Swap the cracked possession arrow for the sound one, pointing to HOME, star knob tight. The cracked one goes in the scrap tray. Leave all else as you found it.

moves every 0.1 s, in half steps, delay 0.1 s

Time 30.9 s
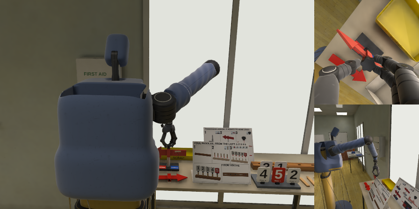C515 R522710734500600500574500567030t500475676i515527678m485526678e584550680

hold
hold
R495496497t500507498i500493498m500493498e506514500
Rt500502500i500498500m500498500e512522498
R495496497500502500500t500499500i500501500m500501500e516526497
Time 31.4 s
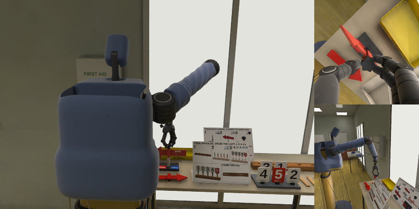C515 R522710734501600500573499569030t500475676i515527678m485527678e584550680

R495498497500510500500t500498500i500502500m500502500e522534495
R496498499500542500500t500496500i500503500m500503500e536558489
R496498501500576500500t500494500i500505500m500505500
R498498501500590500500t500492500i500507499m500506499
R496496501500594500500i500504499m500504499
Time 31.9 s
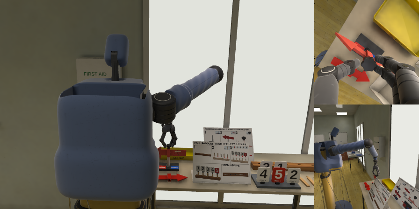C515 R522710734500600500594500535040t500469677i515532679m485532679e591562677

R496498499500596500500i500502500
R498496501500596500500e515526493
R500498500500592500500
R499498503500592500500
R500498500500596500500e513528494
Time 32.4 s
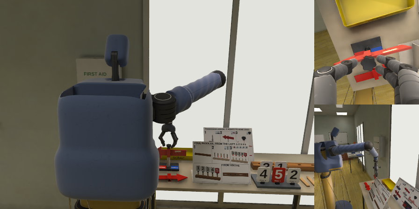C515 R522710735500600499585500447048t500464676i515535678m485535678e595570676

R500498500502596499500
R498496501502594499500
R501498497500592500500e507522496
R502496499500594500500
R499496498500594500500
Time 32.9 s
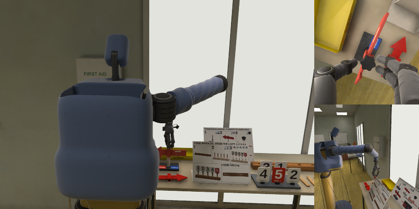C515 R523710736500600500509500400048t500464676i515535678m485535678e598576674

R501498496500594500500
R499498498500592500500e502508499
R499498496498588501500
R499496496500588500500e505510496
R500498494500590500500
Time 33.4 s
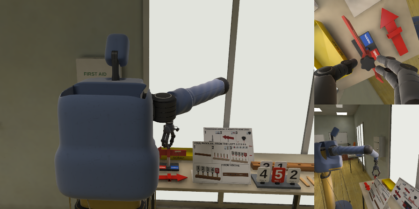C515 R523710735499600500429499430048t500464676i515535678m485535678e600579672

R499496496500592500500
R499498496500594500500
R499498496500594500500e505520494
R497496497500594500500
R496496495498594501500
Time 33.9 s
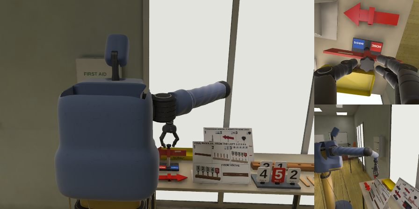C515 R523710735499600501400499504048t500464676i515535678m485535678e602584671

R496494495500594500500e504516499
R496498495500594500500
R497498497500594500500
R496502495500594500500e502522499
R496496499500582500500
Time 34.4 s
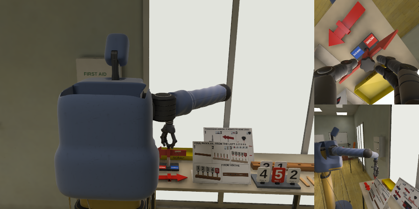C515 R523710734500600500442500582048t500464676i515535678m485535678e603589670

R497496497500546500500
hold
hold
Rt500501500i500498500m500499500e497492505
Rt500510500i500489500m500490500e497484505
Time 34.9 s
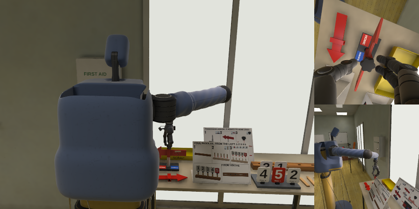C515 R523710734500600500477500597048t500464676i515535678m485535678e603590670

Rt500512500i500488500m500488500
R497496499500498500500t500512500i500487500m500488500e497484503
Rt500501500i500499500m500499500
R497498497500492500500t500505498i500497498m500497499
R499498496500460500500t500510495i500493496m500494497
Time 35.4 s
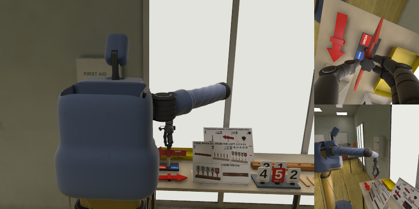C515 R523709734500600500476500597032t500472677i515526679m485527679e602586671

R499498498500426500500t500513495i500490496m500491497e496488501
R500496500500410500500m500491497
R498494501500406500500t500513496i500489497m500490497
R498496501500406500500e492484507
R498494501500406500500
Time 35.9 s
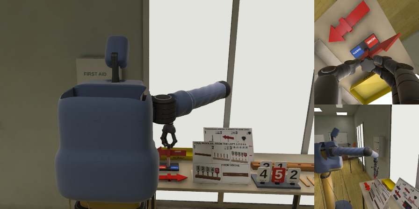C515 R523710734500600500416500554030t500473676i515525677m485526677e601582671

R496496501502408499500e492480507
R496496501502410499500e495490504
R497496503500410500500
R497494503500410500500
R494496502500406500500
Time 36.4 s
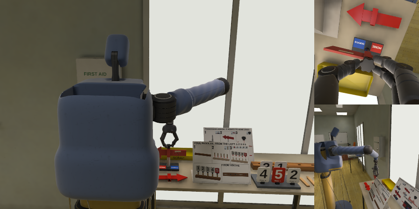C515 R524710735500600500405500470030t500473676i515525678m485526677e600578673

R494496502500406500500
R492494502500406500500e492482507
R492494500502406499500e490478507
R492496500502404499500e488478508
R492496500500406500500e488482508
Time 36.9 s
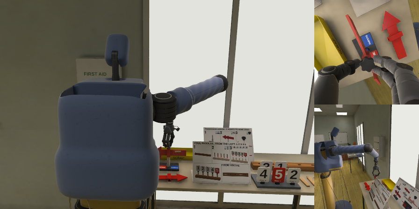C515 R524710735500600500466500406030t500473676i515525678m485525677e597572675

R489494499501406502500e491484505
R489496499501406502500e491482505
R491496497500406500500e486480509
R491496497500406500500e486480509
R491496497500406500500e489478505
